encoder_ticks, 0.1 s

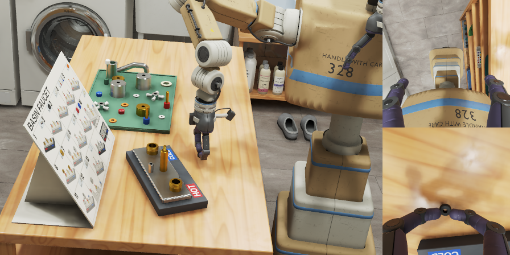R joints -42 125 22 116 -55 10 119, 321 -432 877, 0 0 -100, 94 34 0, 12, tips 0 -16 131, 0 12 131. L joints 165 -12 -119 81 -41 77 -69, 284 -8 1186, 0 0 -100, 0 -100 0, 126, tips 0 75 146, 0 -74 147. Torso joints 468. Base. Camera 1847 -322 1810, -87 -8 -48, -13 99 8
1573,3468,2294,3373,1420,2167,3406,12,0,-16,131,0,12,131,3926,1908,689,2971,1579,2923,1257,126,0,75,146,0,-74,147,468,0,0,2048

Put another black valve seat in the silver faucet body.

1613,3464,2283,3352,1396,2203,3376,0,0,-12,128,0,6,128,3926,1908,689,2971,1579,2923,1257,126,0,75,146,0,-74,147,468,0,0,2048
